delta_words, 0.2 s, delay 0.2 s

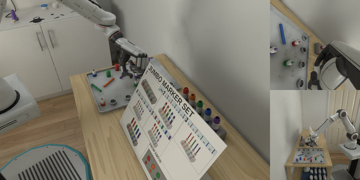R -36 620 827, -6 88 -46, 99 -2 -16, 8, tips 25 45 155, 25 88 157, 9 61 105, -14 57 94, -30 55 85. Base. Camera 715, -4 64 77, 100 6 0

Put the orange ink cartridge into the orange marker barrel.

R left 54 down 13 away 26 tipaway 14 cw 10 tipright 3 open 1t500500500i500500500m500500500r500500500l500500500 B500500500
